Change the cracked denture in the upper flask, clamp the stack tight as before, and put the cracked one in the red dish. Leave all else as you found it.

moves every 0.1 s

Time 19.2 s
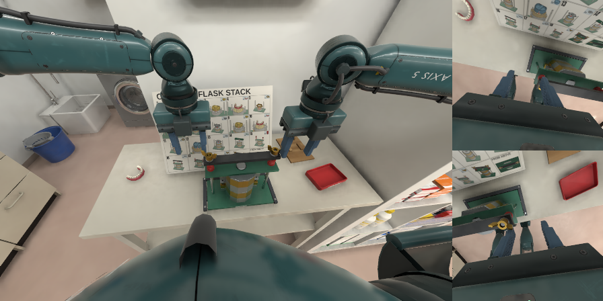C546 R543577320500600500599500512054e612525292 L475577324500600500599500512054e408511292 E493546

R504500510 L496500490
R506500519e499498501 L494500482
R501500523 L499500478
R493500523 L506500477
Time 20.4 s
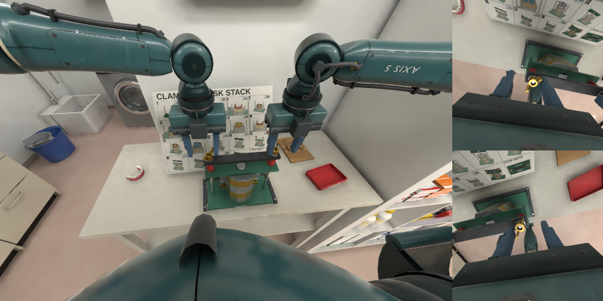C546 R535576321500600501599500511054e606523298 L483577323500600500599500512054e414511295 E493546

R520499492 L480499508
R521499502e514502485 L479500498
R519500513 L482500488
R513500520 L488500480
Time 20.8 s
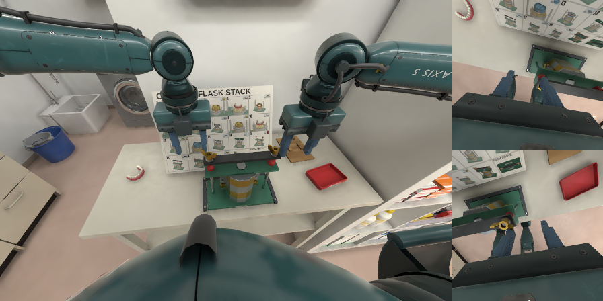C546 R543576321500600500599500512054e612524292 L475576323500600500599500512054e407511292 E493546

R503500523 L498500477
R493500523 L506500477e500492497
R485500517 L514500483
R480500508 L519500491
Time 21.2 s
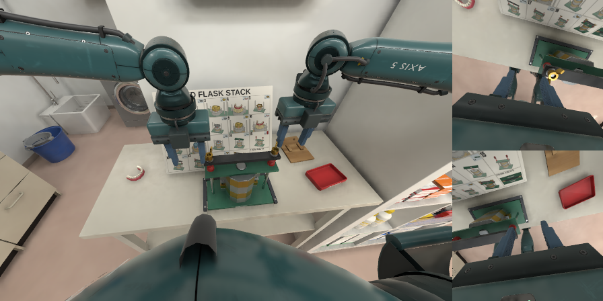C546 R541576329500600500599500512054e608524296 L477577314500600500599500512053e407509290 E493546

R480500498 L521500502
R482500489 L519500511
R488500481 L512500519
R496500476 L504500524
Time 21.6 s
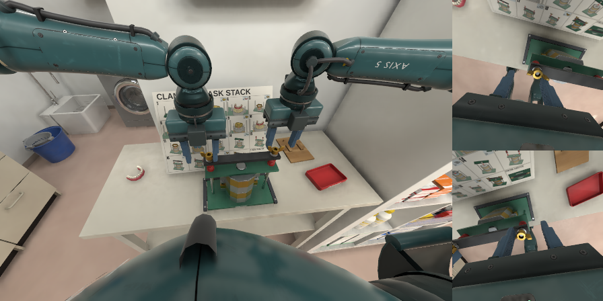C546 R534576326500600501599500511053e604522300 L484577318499600500599501512054e413510294 E493546

R506500477 L494500523
R513499483 L487500517
R510499490 L490499510
R502500498 L498500502
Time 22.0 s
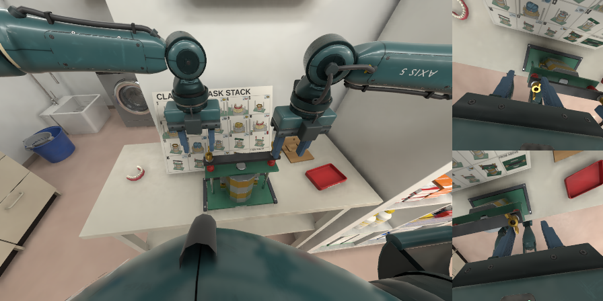C546 R538576319500600501599500511054e609523296 L480576325500600500599500512054e412512295 E493546

R487504510e487495511 L513503491e509496501
R476506518 L523506483e517495504
R482504513 L518505487
hold
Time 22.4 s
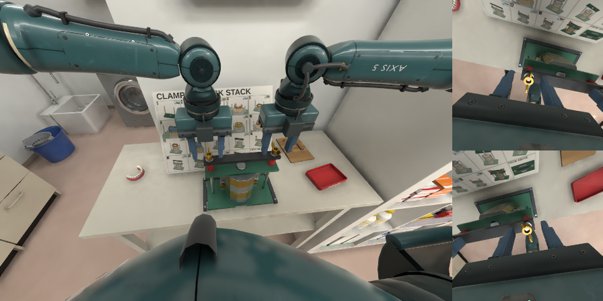C546 R531577323500600500599500512054e602521301 L486578320500600500599500512054e417510296 E493546

L501500499
R500500500500500500461 L500499499500500500461
hold
hold
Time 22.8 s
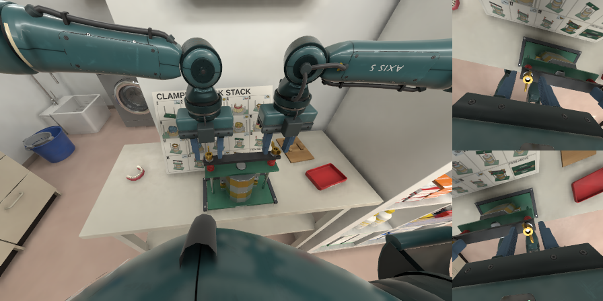C546 R531578323500600500599500511040e602521301 L487578320500600500599500512041e417510296 E493546

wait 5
R500500500500500500497 L500500500500500500496
R500500500500500500497
R500500500500500500497
hold
R500500500500500500497
R500500500500500500497
R500500500500500500497
R500500500500500500497
R500500500500500500497
R500500500500500500497
R500500500500500500497
R500500500500500500497
R500499500500500500497
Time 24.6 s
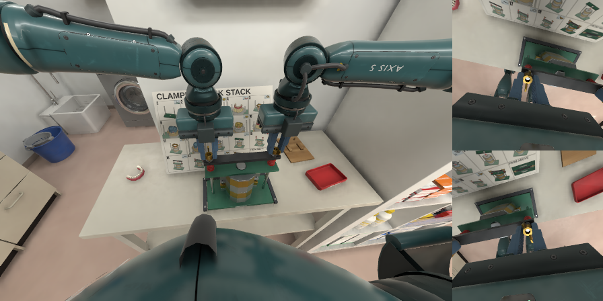C546 R531578323500600500599500511018e602521301 L487578320500600500599500512018e417510296 E493546

R500496500500500500497 L500497501
R500492500500500500497 L500491501
R501484501500500500497 L500481500
R504479502500500500497 L498475499500501500500
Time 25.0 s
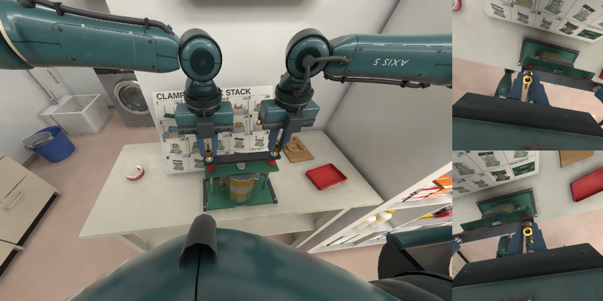C546 R531575323500600500599500511018e602520301 L487575320500600500599500512018e417509295 E493546

R512486506500500500497 L490480494500504500500
R521499510500500500497 L481492488500508500500
R528518514500500500497 L473513484500513500500
R531535515500500500497 L469532482499517500500e468515492
